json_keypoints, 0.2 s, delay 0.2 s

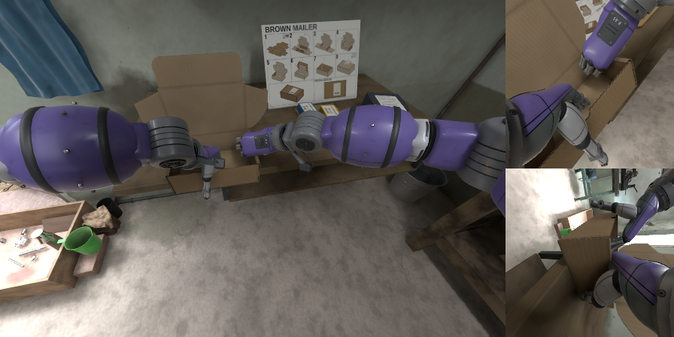R 617 -98 850, 74 -1 -68, -1 100 -3, 6, tips 16 39 123, 21 60 125, 4 60 125, -12 62 121. L 525 27 841, -6 2 -100, -94 34 6, 96, tips 15 9 124, 21 -102 126, 3 -102 125, -12 -103 122. Base. Camera 180 -15 1245, 66 -13 -74, -19 -98 0
{"right": {"points": [528.4, -97.3, 930.9, 616.8, -111.2, 850.0, 616.5, -85.4, 849.3], "thumb": [16.3, 39.2, 123.5], "index": [21.0, 60.1, 124.8], "middle": [4.0, 59.8, 125.2], "ring": [-12.5, 61.8, 120.8]}, "left": {"points": [532.2, 24.3, 960.9, 471.0, 46.4, 844.6, 579.8, 7.1, 837.6], "thumb": [14.7, 9.1, 123.8], "index": [21.3, -101.9, 125.5], "middle": [3.3, -101.7, 125.5], "ring": [-12.5, -103.0, 122.0]}, "base": [0.0, 0.0, 0.000]}

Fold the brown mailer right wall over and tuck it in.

{"right": {"points": [530.3, -105.2, 928.9, 612.1, -115.6, 841.1, 612.0, -95.6, 840.9], "thumb": [19.6, 68.9, 108.1], "index": [20.1, 41.9, 117.7], "middle": [4.7, 49.0, 120.6], "ring": [-12.5, 58.3, 119.8]}, "left": {"points": [533.9, 22.9, 1018.3, 468.5, 45.8, 904.9, 575.7, 8.0, 893.0], "thumb": [14.7, 9.3, 124.3], "index": [21.3, -103.8, 124.6], "middle": [4.3, -100.2, 125.6], "ring": [-12.4, -103.6, 121.9]}}
